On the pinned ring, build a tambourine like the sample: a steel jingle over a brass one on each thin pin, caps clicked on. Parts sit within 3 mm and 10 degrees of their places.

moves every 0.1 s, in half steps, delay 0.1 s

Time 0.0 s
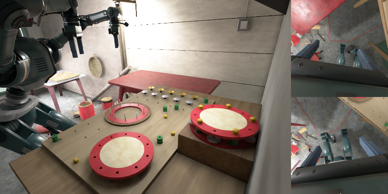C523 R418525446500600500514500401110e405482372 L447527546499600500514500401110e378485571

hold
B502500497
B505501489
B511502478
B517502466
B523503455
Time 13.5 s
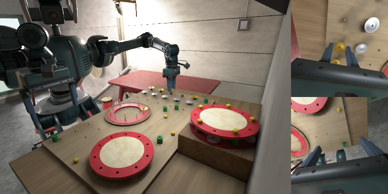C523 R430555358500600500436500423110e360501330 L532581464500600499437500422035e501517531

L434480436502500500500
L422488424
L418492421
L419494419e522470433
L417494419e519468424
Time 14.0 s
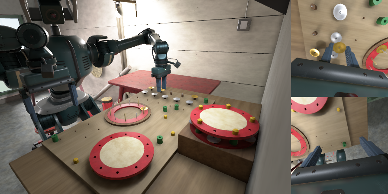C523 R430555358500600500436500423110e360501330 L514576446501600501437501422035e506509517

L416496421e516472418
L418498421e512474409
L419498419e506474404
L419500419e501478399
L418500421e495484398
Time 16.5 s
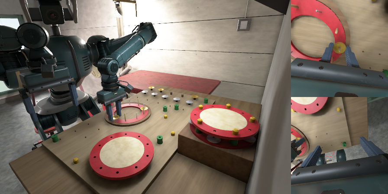C523 R430555358500600500436500423110e360501330 L464586397500600500437500422035e501505456

hold
L500500500
L500500500
L500500500500500500510
L500500500500500500509
hold
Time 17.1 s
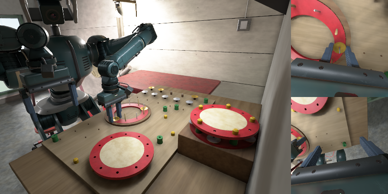C523 R430555358500600500436500423110e360501330 L464587397500600500437500422042e501505456

hold
L500496500
L500482500
L500466500
L502454502
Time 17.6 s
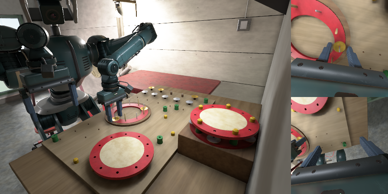C523 R430555358500600500436500423110e360501330 L464583397500600500437500422044e501504457

L507448509500500500506
L521462530e509476540
L537480553e518480562
L551490572500500500500
L559492583
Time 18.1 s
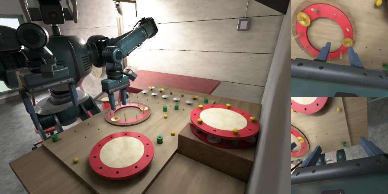C523 R430555358500600500436500423110e360501330 L471575407500600500437500423050e505498471

L564494588
L564496590
L564496590e507512615
L564496590e497514613
L564498588500500498500e491522612
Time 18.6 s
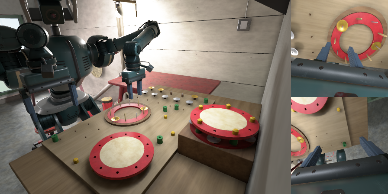C523 R430555358500600500436500423110e360501330 L488573431500600499437499423050e508502501

L564500588e484530607
L564500588
L564500588
L564500590
L566502590
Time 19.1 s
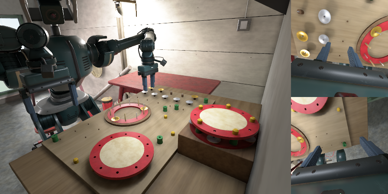C523 R430555358500600500436500423110e360501330 L505574454500600499437499423050e501513529

L566502589
L562502586
L553500572
L538500551
L520500526
